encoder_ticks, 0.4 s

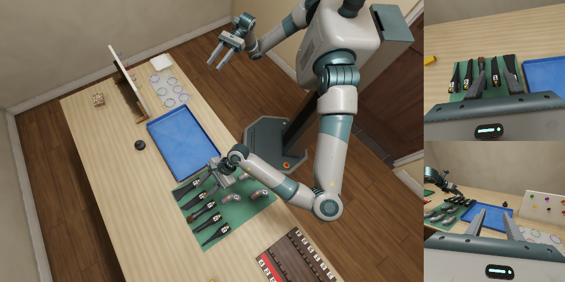R joints 29 13 -26 139 -138 81 11, 532 39 300, 53 78 -34, 80 -59 -9, 51. L joints -8 65 3 123 28 -83 -112, 518 606 121, 50 42 -76, 65 -76 0, 51. Torso joints 749. Camera 449 768 995, 6 -42 -90, -99 -12 -1
2376,2197,1747,3631,475,2966,2177,51,1959,2791,2084,3445,2371,1103,776,51,749

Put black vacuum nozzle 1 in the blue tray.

2387,2095,1579,3544,225,3148,2285,51,1979,2721,2006,3333,2319,1191,744,51,750
